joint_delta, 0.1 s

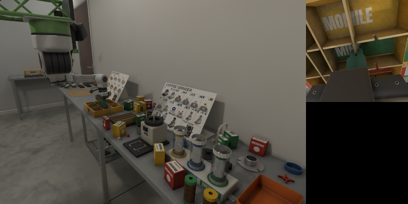R joints -90 71 89 68 -72 -84 20, 679 440 48, -1 0 -100, 1 -100 0, 3. Torso joints 441. Base. Camera 228 -823 483, 58 76 -30, 80 -60 1

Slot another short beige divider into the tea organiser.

R497495502504506506498497 B500500500
